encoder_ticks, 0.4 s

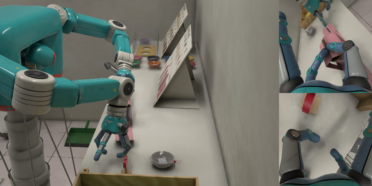R joints 75 44 -81 94 77 -96 -105, 464 -242 34, -5 -33 -94, -98 18 -1, 34, tips 0 -23 111, 96 0 109, 0 24 111, -96 0 108. L joints 51 57 -68 118 -94 14 -111, 420 49 110, 24 -90 -37, -97 -26 1, 0, tips 0 13 119, 89 0 114, 0 -1 116, -87 0 116. Torso joints 399. Base. Camera 783 -1139 640, -23 89 -39, 97 24 -1
2902,2554,1131,3113,2919,961,858,34,0,-23,111,96,0,109,0,24,111,-96,0,108,2634,2702,1269,3388,975,2204,788,0,0,13,119,89,0,114,0,-1,116,-87,0,116,399,0,0,2048

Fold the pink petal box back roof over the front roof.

2902,2554,1131,3113,2919,961,857,33,0,-23,111,95,0,109,0,24,111,-96,0,109,2627,2696,1264,3378,986,2199,767,0,0,7,118,79,0,120,0,5,115,-84,0,118,399,0,0,2048
